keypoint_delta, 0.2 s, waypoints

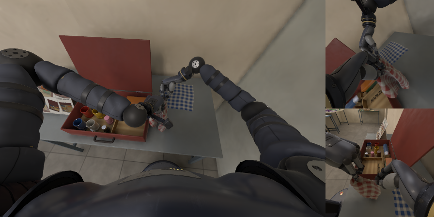R 11 470 361, -23 82 -52, -91 0 41, 0, tips 12 40 125, 21 48 125, 5 50 126, -10 43 56, -22 41 51. L -15 466 281, 8 98 17, -38 19 -90, 0, tips 16 -42 125, 26 -54 126, 4 -49 126, -10 -43 56, -22 -42 51. Base. Head -3 58. Camera 729, 0 85 53, 100 0 0

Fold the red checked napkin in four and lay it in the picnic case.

R525519497501502502501502502t507535483i498486494m499483490r500500500l501499500 L523521499501500502503499501t501475489i494514494m501512493r500500500l500500500 E500499
